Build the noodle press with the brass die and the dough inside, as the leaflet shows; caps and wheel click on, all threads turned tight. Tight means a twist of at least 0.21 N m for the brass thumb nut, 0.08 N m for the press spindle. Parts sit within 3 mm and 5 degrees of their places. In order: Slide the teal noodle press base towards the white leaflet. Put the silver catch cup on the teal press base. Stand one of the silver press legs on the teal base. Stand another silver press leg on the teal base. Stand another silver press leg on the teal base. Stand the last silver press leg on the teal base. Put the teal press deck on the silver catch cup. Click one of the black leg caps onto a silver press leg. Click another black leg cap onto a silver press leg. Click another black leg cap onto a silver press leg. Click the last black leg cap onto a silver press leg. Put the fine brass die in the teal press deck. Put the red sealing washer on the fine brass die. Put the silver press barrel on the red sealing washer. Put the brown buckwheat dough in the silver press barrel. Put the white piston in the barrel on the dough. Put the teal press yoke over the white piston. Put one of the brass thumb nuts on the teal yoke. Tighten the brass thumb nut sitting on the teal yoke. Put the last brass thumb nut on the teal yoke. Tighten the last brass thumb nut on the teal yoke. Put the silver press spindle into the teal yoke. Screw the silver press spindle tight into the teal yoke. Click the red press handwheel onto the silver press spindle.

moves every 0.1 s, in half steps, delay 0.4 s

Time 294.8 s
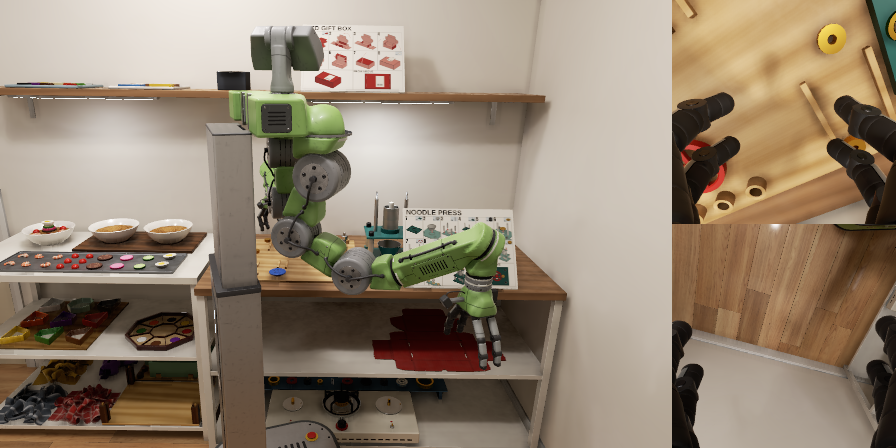C517 R584647492500600500468500595126t518426647i518574647m482574647r482426647e516611515 L432657727500600500412500547071t518543647i518456647m482458647r482543647e452605654

L429526476500466502500
L442520480500472502500
L466510487500484502500
hold
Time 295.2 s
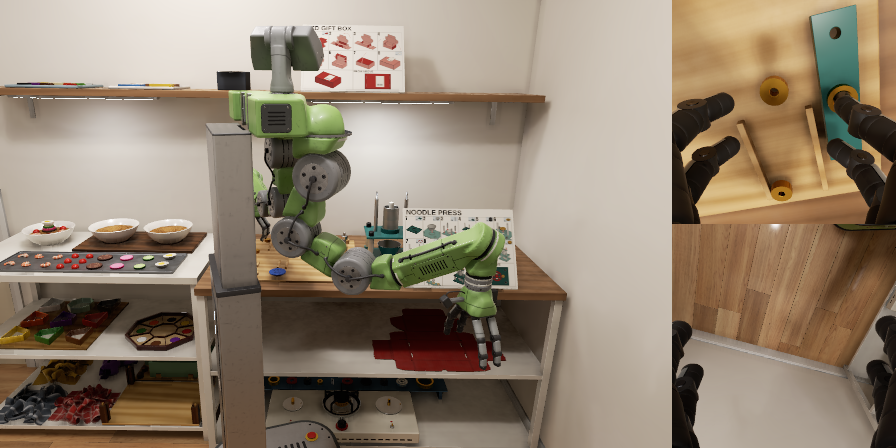C517 R584647492500600500468500595126t518426647i518574647m482574647r482426647e516611515 L415663724501600500403501523071t518543647i518456647m482458647r482543647e446607654

hold
L502498500500500500500
hold
L500502498t500497500i500503500m500503500r500497500
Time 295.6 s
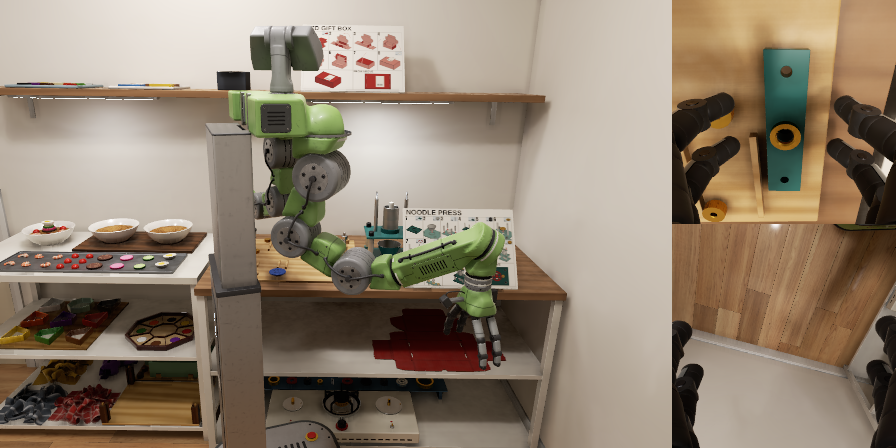C517 R584647492500600500468500595126t518426647i518574647m482574647r482426647e516611515 L402668720500600500400500503071t518543647i518456647m482458647r482543647e441608654

L498518498t500492500i500508500m500508500r500492500
L498536500502498500500t500488500i500512500m500512500r500488500
L498544500t500488500i500512500m500512500r500488500
L500542500t500488500i500512500m500512500r500488500
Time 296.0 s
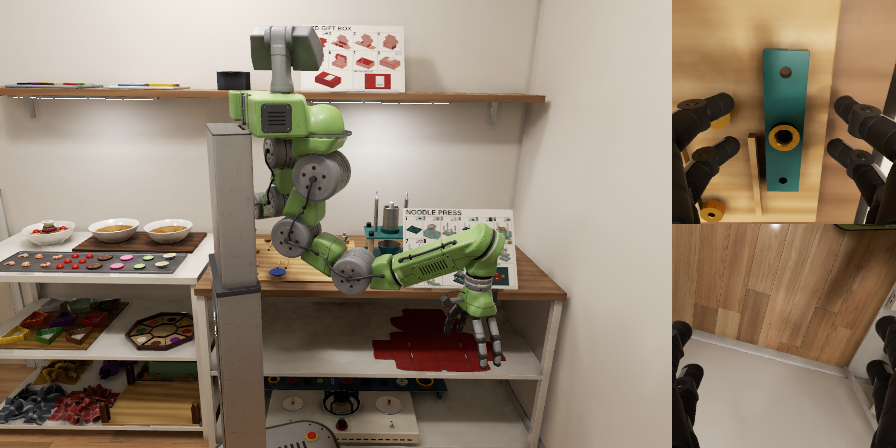C517 R584647492500600500468500595126t518426647i518574647m482574647r482426647e516611515 L403668720500600500400500503071t518543647i518456647m482458647r482543647e441608654

L500526498t500487500i500512500m500512500r500488500
Lt500495500i500505500m500504500r500495500
Lt500492497i500512496m500512496r500488496
Lt500482492i500527489m500528488r500474489
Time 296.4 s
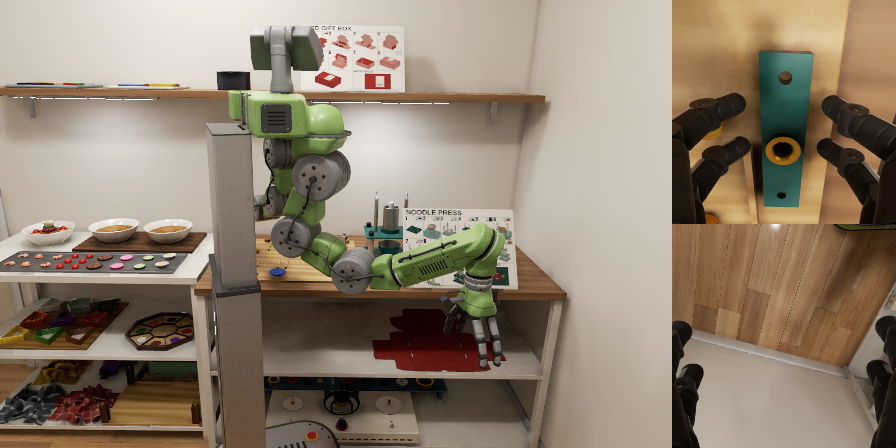C517 R584647492500600500468500595126t518426647i518574647m482574647r482426647e516611515 L402674721500600500400500502050t518532647i518466647m482467647r482533647e441611654

Lt500472487i500539481m500540480r500462481
L500496498i500537482m500538481
L502476498
L508454498500502500500
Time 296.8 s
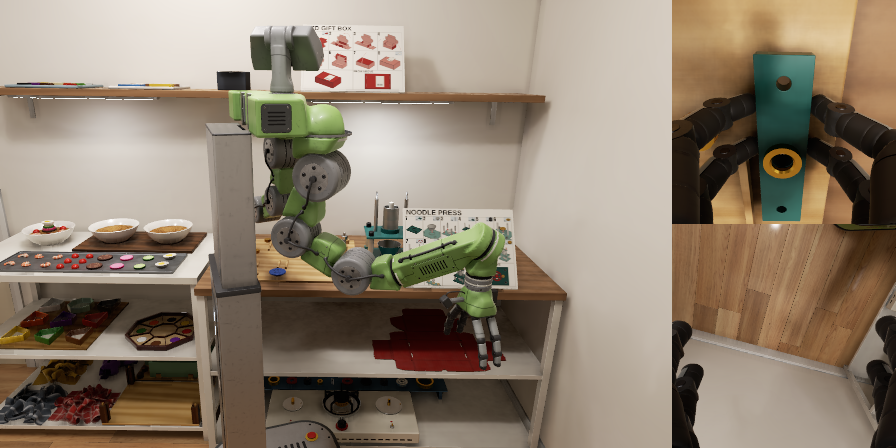C517 R584647492500600500468500595126t518426647i518574647m482574647r482426647e516611515 L402677721500600501400500502034t518525647i518474647m482474647r482525647e441612654

L527444500500508500500
L549448500500514500500
L577450504500522500500
L596448508500526500500
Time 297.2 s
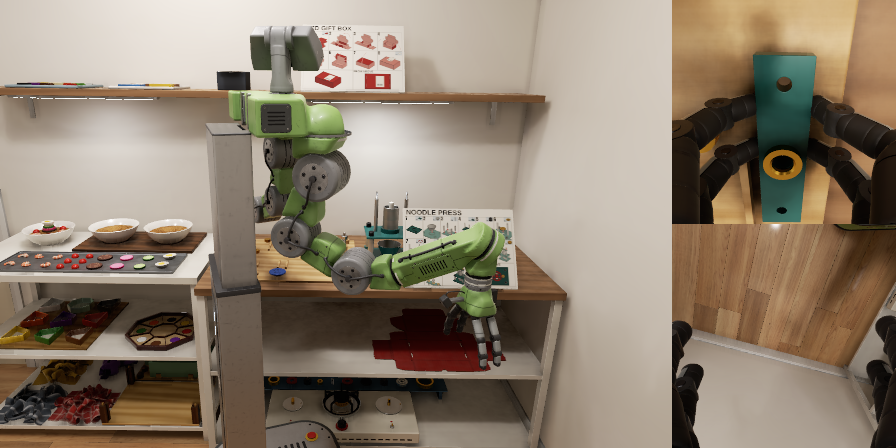C517 R584647492500600500468500595126t518426647i518574647m482574647r482426647e516611515 L403676720500600500400500502031t519523646i518476646m482476646r482523646e441611654

L605448510500528500500
L605448512500528498500
L606448516500528498500
L604448518500528498500
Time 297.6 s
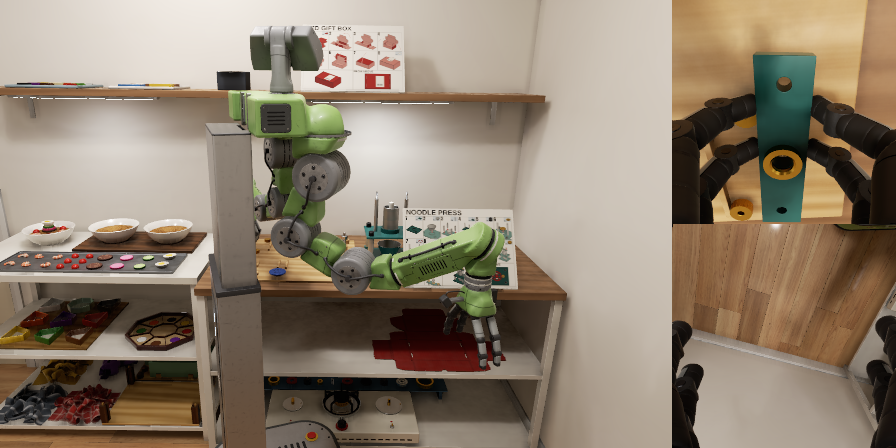C517 R584647492500600500468500595126t518426647i518574647m482574647r482426647e516611515 L415664721500600500401500514031t519523646i518476646m482476646r482523646e448609651

L604448518500528498500
Re500502500 L605446520500528498500e534466513
L605446520500528500500
L603446521502528500500
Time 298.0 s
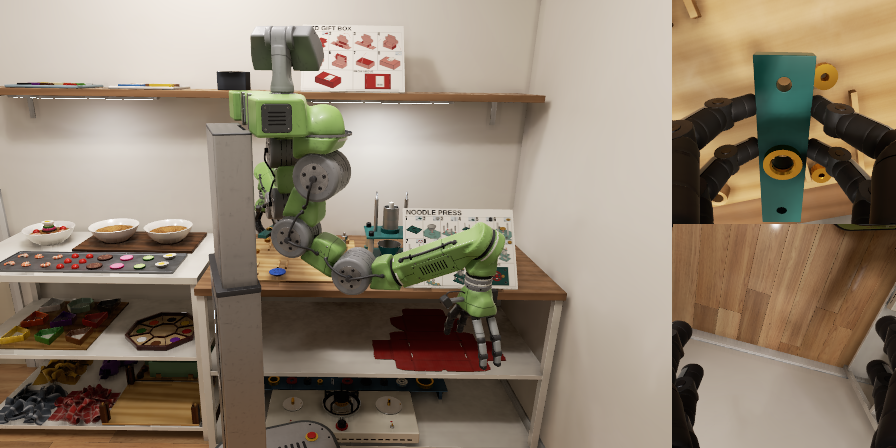C517 R584647492500600500468500595126t518426647i518574647m482574647r482426647e516611515 L437654724499600500406499534031t519523646i518476646m482476646r482523646e456605651

L602448519502526498500
L602448519500526498500
L602448519500528498500
L602448517500528498500
